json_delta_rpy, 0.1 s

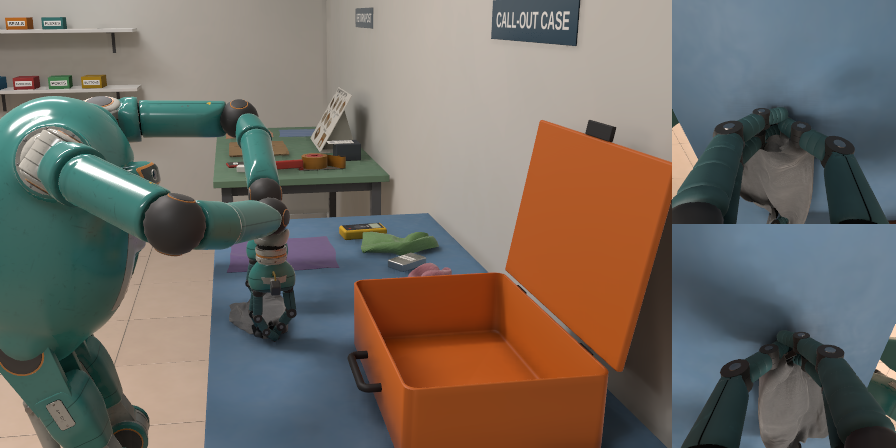R 413 -231 818, 0 -1 -100, -100 -8 0, 0, tips 0 -3 146, 12 1 147, -12 9 147. L 415 -33 815, 0 0 -100, 99 -13 0, 0, tips 0 2 141, 12 -4 144, -12 -9 145. Base. Camera 346 -1591 1419, 13 95 -27, 99 -14 -1

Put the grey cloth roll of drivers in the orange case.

{"right": {"position": {"x": 0.1, "y": 1.0, "z": 2.0}}, "left": {"position": {"x": 0.0, "y": 0.0, "z": 2.0}}}
